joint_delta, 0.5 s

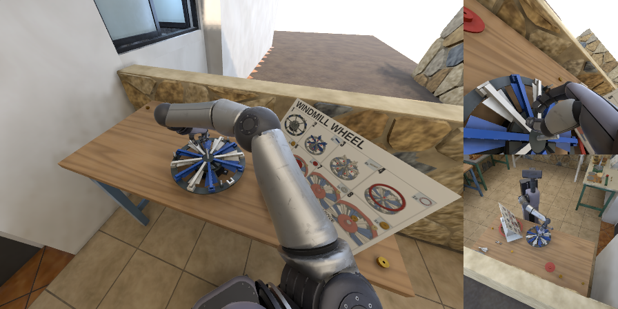R joints 119 10 47 63 -82 -87 117, 614 -126 117, 5 2 -100, 27 -96 0, 17, tips 13 25 105, 19 54 105, 6 54 105, -8 34 55. Torso joints 684. Base. Head -26 46. Camera 122 -37 538, 63 -30 -72, -43 -90 0

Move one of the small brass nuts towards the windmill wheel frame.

R498498500496500500498501t500500500i500500500m500500500r500500500 B552532500 E500500
